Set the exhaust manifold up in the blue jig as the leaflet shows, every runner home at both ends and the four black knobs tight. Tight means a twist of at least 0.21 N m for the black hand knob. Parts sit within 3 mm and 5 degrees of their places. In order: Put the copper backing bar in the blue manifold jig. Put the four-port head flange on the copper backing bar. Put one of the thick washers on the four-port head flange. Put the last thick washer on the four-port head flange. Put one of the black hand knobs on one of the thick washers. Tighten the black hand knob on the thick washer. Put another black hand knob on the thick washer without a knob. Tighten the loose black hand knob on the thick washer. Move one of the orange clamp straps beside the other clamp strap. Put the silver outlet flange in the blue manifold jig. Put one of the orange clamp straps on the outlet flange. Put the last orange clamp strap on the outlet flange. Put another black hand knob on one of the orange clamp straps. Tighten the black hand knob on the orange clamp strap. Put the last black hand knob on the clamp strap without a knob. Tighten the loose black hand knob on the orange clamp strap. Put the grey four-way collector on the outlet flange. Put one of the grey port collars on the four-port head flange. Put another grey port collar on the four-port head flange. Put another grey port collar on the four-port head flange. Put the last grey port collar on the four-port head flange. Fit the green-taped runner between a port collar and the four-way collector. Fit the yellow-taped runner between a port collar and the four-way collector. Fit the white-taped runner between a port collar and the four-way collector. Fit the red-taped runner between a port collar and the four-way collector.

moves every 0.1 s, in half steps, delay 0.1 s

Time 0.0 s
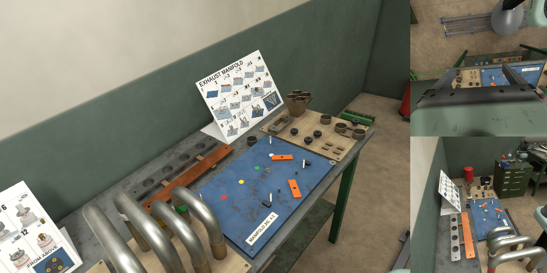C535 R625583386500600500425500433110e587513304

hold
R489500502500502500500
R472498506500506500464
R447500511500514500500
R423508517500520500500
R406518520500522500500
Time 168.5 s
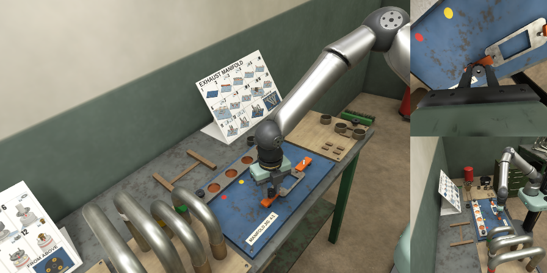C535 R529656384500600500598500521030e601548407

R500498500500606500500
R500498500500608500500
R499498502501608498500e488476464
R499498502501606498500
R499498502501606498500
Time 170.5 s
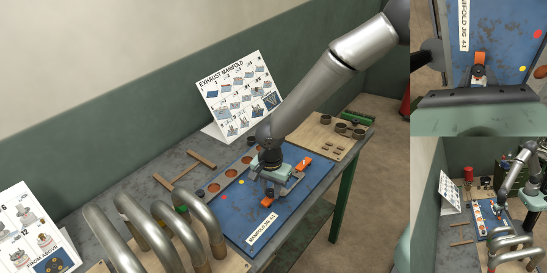C535 R529656385500600500427500568030e588531367

R498498499500560500500
R497498501500522500500
hold
hold
R497498501500502500514
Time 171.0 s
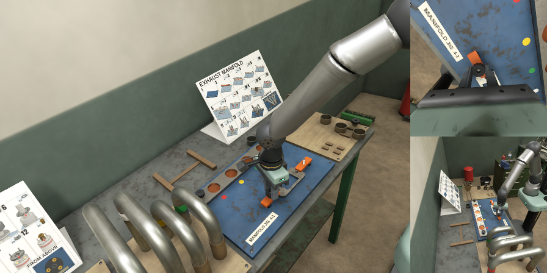C535 R529656384500600500466500594028e587531363

R497498501500502500513
hold
hold
R501498498
R501484498
R505470503500498500500
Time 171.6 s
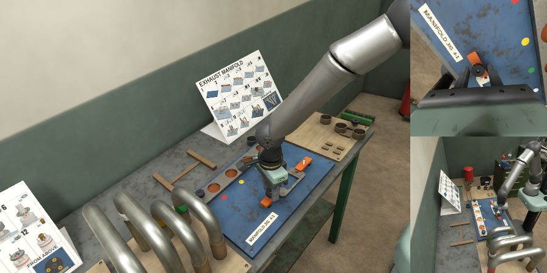C535 R529656384500600500467500594041e587531362

R528472523500490500500
R552480545500482500503e543478526
R569484559500478500500
R577488564500476500500
R579492566500474500500
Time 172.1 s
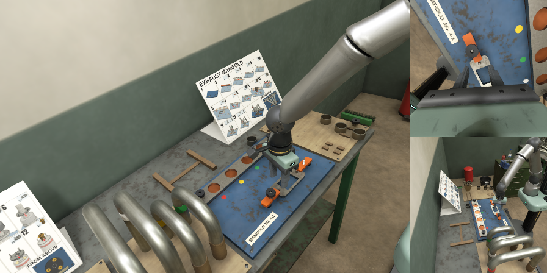C535 R539649393499600500456500590044e596526366

R581494567501474498500
R580494568501474498500
R578496567500474500500
R581500567498474499500
R581500567501474498500
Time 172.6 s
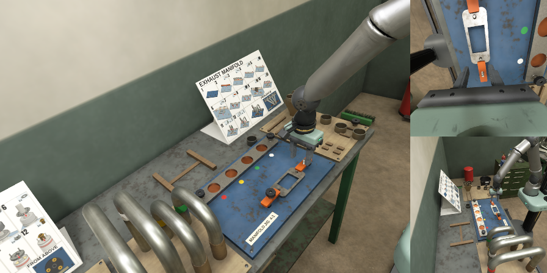C535 R561648411499600500435500576044e609522373

R581500567501474498500
R580500568500474500500
R578502567500474500500
R579504566500474500500
R581504567501474498500e538508537
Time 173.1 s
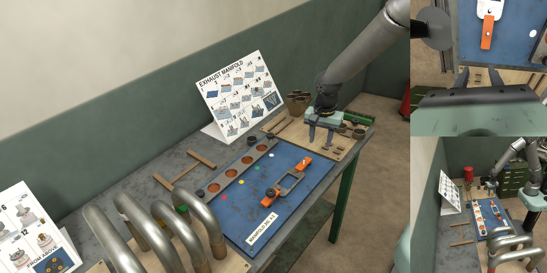C535 R583648430499600500418500557044e619522381

R580506568501474498500
R578506567500474500500
R578506567500474500500
R580508568500474500500
R579510566500474500500
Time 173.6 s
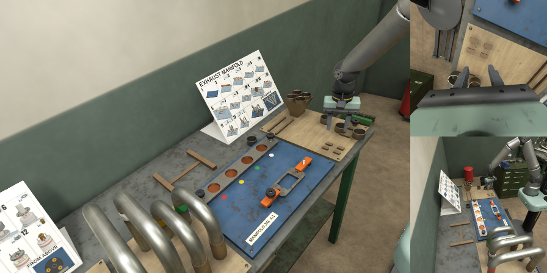C535 R606649448500600499406500535044e629525391

R579512566501474498500
R578512567503476499500
R574514562500476500500
R567516555500478500500
R544518538501486498500
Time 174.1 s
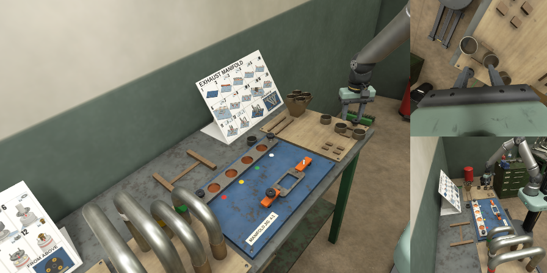C535 R628653466500600499401500511044e640531402

R523518520501492498500
R507510507
hold
hold
R500500500
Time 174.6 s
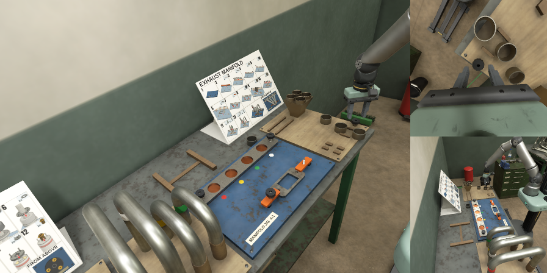C535 R634656472500600500400500503044e643535407

R500502500
R499510497
R500516496
R500520496502500501500
R500520496
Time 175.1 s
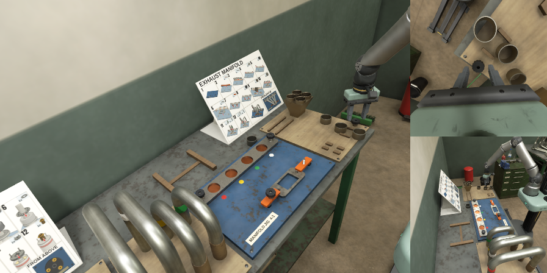C535 R634658471500600500400500504044e643536408

R501518498
R500514500
R500508500
hold
hold
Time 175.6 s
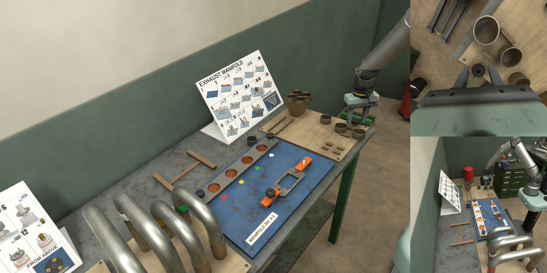C535 R634662471500600500400500504044e643537409

R499500502500500500460
R499500502500500500460
R500500500500500500460
R500500500500500500490
R500492500500500500490
R500480500500500500490
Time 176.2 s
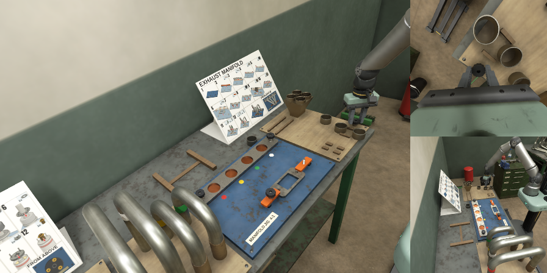C535 R634662471500600500400500504030e643537410

R500472500
R500472500
R500480500
hold
hold
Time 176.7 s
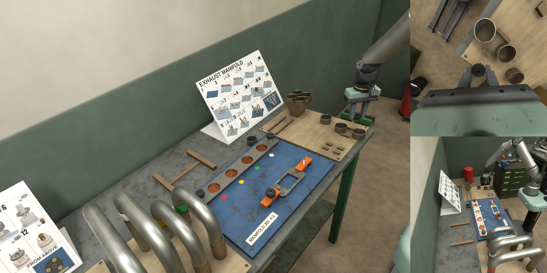C535 R634656471500600500400500504030e643534406

hold
hold
R494492494500490500500
R486482489500476500500e510490488
R475474479500458500500
R465468473500442500500
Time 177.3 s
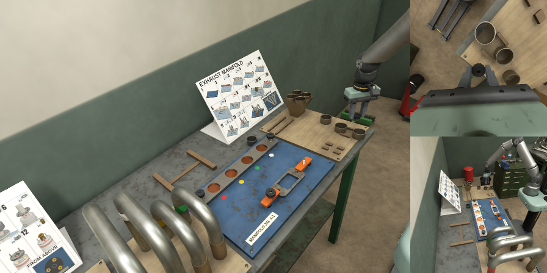C535 R633654470500600500400500495030e644533405

R455468463500432500500
R451470461498430499500
R450474460498428499500
R446478458500428500500
R446480458500428500500
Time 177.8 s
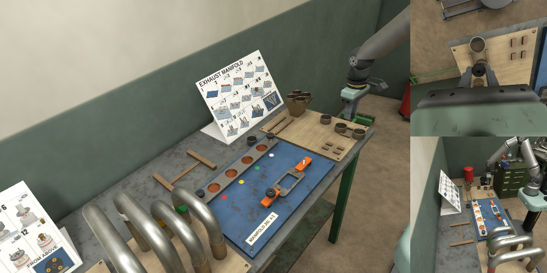C535 R620646460500600500423500436030e644527397

R446484458500428500500
R446488458499428502500
R447490456499428502500
R446492455500428500500
R445492457500428500500
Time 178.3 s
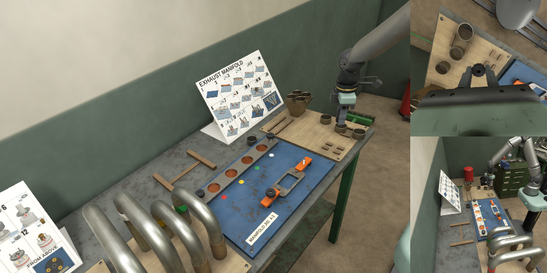C535 R606642448500600500482500402030e643524391

R445496457498428499500e498500499
R445498457500428500500e499502502
R445500457500430500500
R445500457500428500500
R445504457500428500500
